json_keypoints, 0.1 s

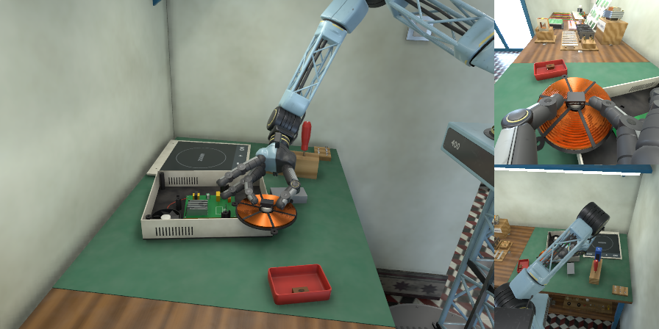R 631 -28 94, 18 87 -47, 98 -20 0, 45, tips 0 -35 176, 30 124 157, 0 33 178, -30 122 159. Base. Camera 685 741 557, 0 -90 -43, -100 -2 4
{"arm": {"points": [609.7, -132.2, 149.7, 599.0, -21.8, 93.6, 662.7, -34.6, 93.7], "thumb": [0.0, -35.5, 175.7], "index": [30.3, 124.4, 157.0], "middle": [0.0, 32.8, 177.7], "ring": [-30.3, 122.3, 159.2]}, "base": [0.0, 0.0, 0.000]}

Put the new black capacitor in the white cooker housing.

{"arm": {"points": [609.7, -132.2, 149.8, 602.4, -22.5, 93.7, 659.3, -34.0, 93.8], "thumb": [0.0, -30.5, 175.8], "index": [30.3, 124.8, 157.6], "middle": [0.0, 27.8, 177.7], "ring": [-30.3, 124.3, 157.2]}, "base": [0.1, 0.0, 0.000]}
